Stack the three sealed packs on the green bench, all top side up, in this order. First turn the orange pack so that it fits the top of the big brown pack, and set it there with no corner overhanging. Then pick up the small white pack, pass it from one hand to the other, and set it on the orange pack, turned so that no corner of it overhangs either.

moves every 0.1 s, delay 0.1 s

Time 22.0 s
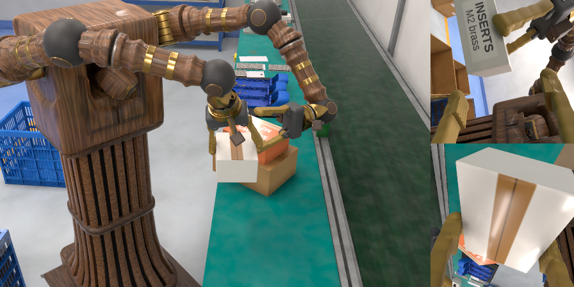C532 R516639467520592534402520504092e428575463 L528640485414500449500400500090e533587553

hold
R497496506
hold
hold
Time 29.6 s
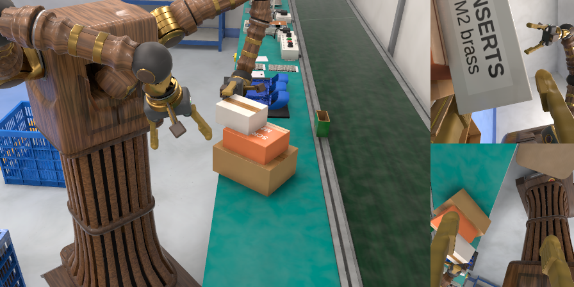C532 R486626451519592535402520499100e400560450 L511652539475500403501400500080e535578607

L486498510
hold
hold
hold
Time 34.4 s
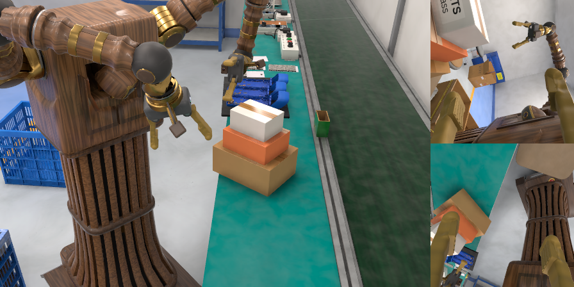C532 R486626451519592535402520499100e400560450 L513640560474500403500400500100e530566606

done
